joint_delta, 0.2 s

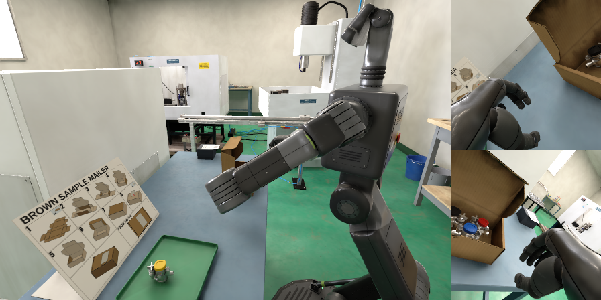R joints 30 66 -59 129 3 -56 73, 427 -234 942, 34 4 -94, 93 10 35, 21, tips 15 29 124, 21 64 125, 4 65 126, -13 66 121, -28 67 109. L joints 50 45 -90 134 -2 -97 97, 371 154 919, 26 5 -96, -95 -19 -26, 46, tips 15 -17 124, 24 -77 125, 6 -78 125, -10 -40 66, -22 -39 60. Torso joints 376. Base. Camera -150 851 1409, 61 -71 -34, -76 -65 -2

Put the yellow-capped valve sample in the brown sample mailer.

R500500500500500499500501t500500500i501500500m500499499l500500500 L511649485532498663474501t500500500i500499500m500501500r500500499l501500500 B500500500
